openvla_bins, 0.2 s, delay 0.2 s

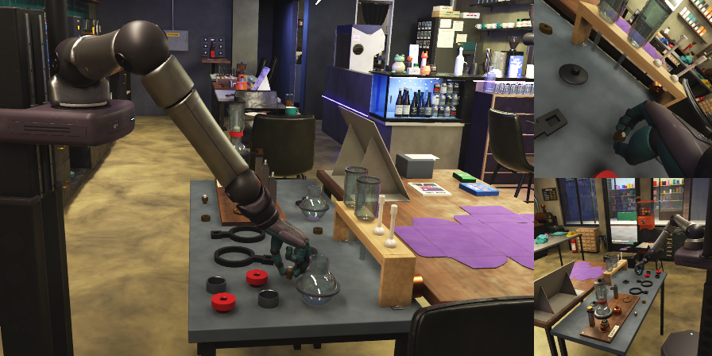R 51 212 1197, -3 97 26, 99 0 14, 15, tips 15 33 124, 24 63 125, 6 62 125, -10 41 57, -21 40 52. Base. Camera 544, 3 -97 -26

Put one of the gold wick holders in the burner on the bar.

120 111 159 128 118 125 2 127 126 129 128 128 128 128 129 128 128 129 127 128 128 128 128 128 128
